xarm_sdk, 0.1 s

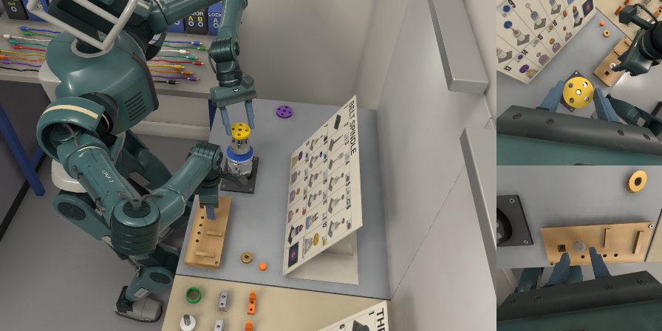R 333 -183 64, 0 0 -100, 18 -98 0, 37. L 388 -5 198, 25 -43 -87, -87 -50 0, 55. Base. Camera 517 -911 1103, -8 65 -76, 99 13 1
right.set_servo_cartesian([332.7, -182.8, 63.5, 179.8, 0.2, 10.3])
right.set_gripper_position(288)
left.set_servo_cartesian([387.5, -4.9, 198.2, -179.8, -30.0, -60.4])
left.set_gripper_position(424)
base.move(0.0, 0.0, 0.0)

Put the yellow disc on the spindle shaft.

left.set_servo_cartesian([387.0, -4.3, 185.9, -179.7, -30.0, -60.3])
left.set_gripper_position(342)
base.move(-0.2, -0.1, 0.0)
